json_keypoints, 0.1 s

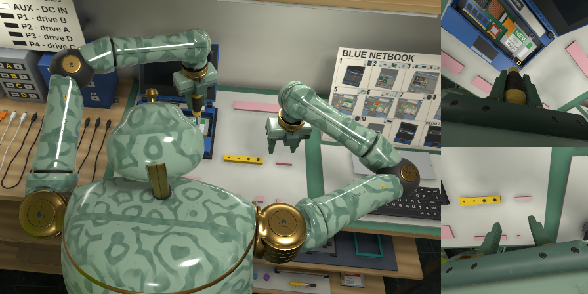R 418 -268 971, 6 2 -100, 17 -98 -1, 52. L 521 -15 1016, 1 -1 -100, 50 -87 1, 29. Base. Camera -246 -124 1842, 60 3 -80, 8 -100 3
{"right": {"points": [411.2, -270.5, 1091.0, 411.9, -233.2, 971.5, 424.3, -303.7, 971.0]}, "left": {"points": [518.9, -14.2, 1135.6, 532.9, -36.0, 1015.9, 508.5, 6.4, 1015.4]}, "base": [0.0, 0.0, 0.000]}

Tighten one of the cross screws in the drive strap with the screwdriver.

{"right": {"points": [412.1, -270.4, 1090.6, 412.7, -233.1, 971.0, 425.0, -303.7, 970.5]}, "left": {"points": [519.0, -17.9, 1132.1, 521.1, -27.8, 1012.1, 518.4, -7.6, 1012.1]}, "base": [-0.2, 0.0, 0.000]}
